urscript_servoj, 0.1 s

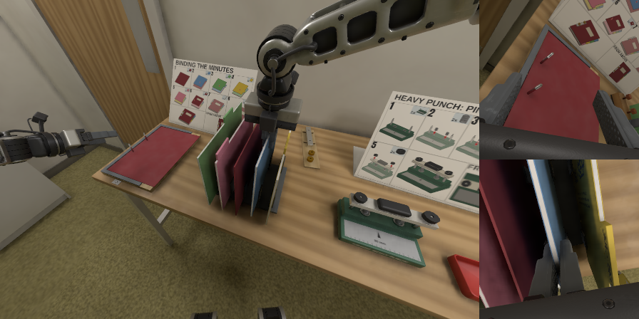R joints 127 21 -127 100 -66 66 88, 456 -99 215, 13 -6 -99, -40 -92 0, 5. L joints 87 59 -122 53 16 39 -72, 622 432 128, 75 -50 -43, -27 -83 49, 80. Torso joints 416. Base. Camera 122 -5 491, 71 -4 -71, -6 -100 0
servoj([2.2101, 0.3651, -2.2138, 1.7535, -1.1566, 1.1438, 1.5421]) # right
rq_move(244) # right
servoj([1.5117, 1.0327, -2.1325, 0.9323, 0.2707, 0.6850, -1.2572]) # left
rq_move(69) # left
set_torso([0.416])
set_base([0.000, 0.000, 0.0000])

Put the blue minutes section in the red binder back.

servoj([2.2786, 0.3745, -2.1741, 1.7280, -1.0893, 1.2242, 1.5016]) # right
rq_move(254) # right
servoj([1.4955, 1.1511, -2.0793, 1.0763, 0.3535, 0.7932, -1.1820]) # left
rq_move(143) # left
set_base([0.000, 0.000, -0.0001])
